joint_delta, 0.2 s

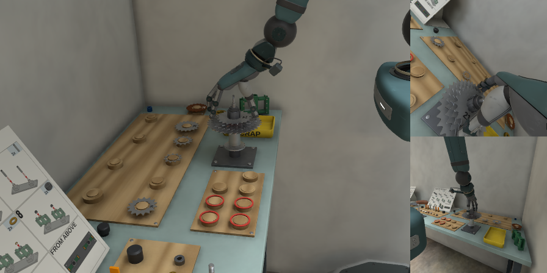R joints 2 20 138 -15 -7, 491 -1 128, 0 -7 -100, 100 6 0, 96, tips 15 -8 124, 24 103 125, 7 102 125. Torso joints 630. Base. Camera 329 951 533, 22 -87 -44, -97 -22 -5

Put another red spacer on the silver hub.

R500477500523500499t500500500i500500500m500499500 B500500500
